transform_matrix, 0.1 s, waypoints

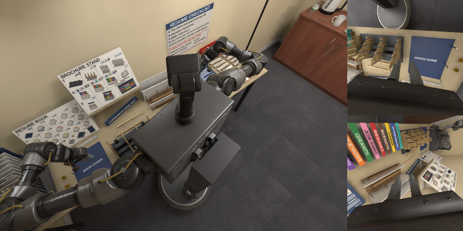R 369 -417 334, 27 73 -63, 7 64 77, 22. L 410 392 279, -6 -25 -97, 32 91 -26, 22. Base. Camera -118 210 1184, 35 -33 -87, -72 -69 -3
right matrix: -0.960 0.066 0.271 0.369 0.250 0.638 0.728 -0.417 -0.125 0.767 -0.629 0.334; gripper: 0.022
left matrix: -0.946 0.320 -0.058 0.410 0.324 0.911 -0.254 0.392 -0.028 -0.259 -0.966 0.279; gripper: 0.022
base: 0.000 0.000 0.000

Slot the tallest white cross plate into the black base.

right matrix: -0.838 -0.236 0.493 0.320 0.519 -0.062 0.853 -0.376 -0.171 0.970 0.174 0.241
left matrix: -0.946 0.320 -0.057 0.409 0.324 0.912 -0.253 0.392 -0.029 -0.258 -0.966 0.279
